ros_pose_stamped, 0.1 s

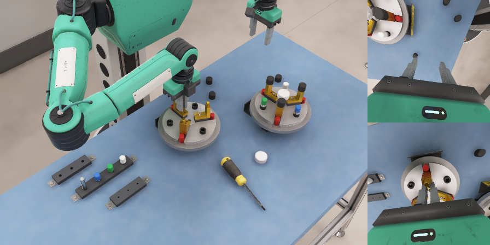R 406 -119 118, 0 0 -100, -3 100 0, 8. L 394 239 198, 0 0 -100, -100 0 0, 56. Base. Camera 1135 -741 1116, -50 43 -75, 66 75 0
right_pose: {position: {x: 0.4055, y: -0.1192, z: 0.1180}, orientation: {x: 0.013, y: -1.000, z: 0.001, w: 0.002}}
right_gripper: {position: 0.0080}
left_pose: {position: {x: 0.3943, y: 0.2386, z: 0.1978}, orientation: {x: -0.708, y: 0.706, z: -0.001, w: 0.001}}
left_gripper: {position: 0.0558}
base: {forward: 0.0000, left: 0.0000, turn_left: 0.000}

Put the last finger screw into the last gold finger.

right_pose: {position: {x: 0.4051, y: -0.1189, z: 0.1133}, orientation: {x: 0.013, y: -1.000, z: 0.001, w: 0.002}}
right_gripper: {position: 0.0000}
left_pose: {position: {x: 0.3943, y: 0.2384, z: 0.1979}, orientation: {x: -0.708, y: 0.706, z: -0.002, w: 0.001}}
base: {forward: 0.0001, left: -0.0002, turn_left: 0.000}
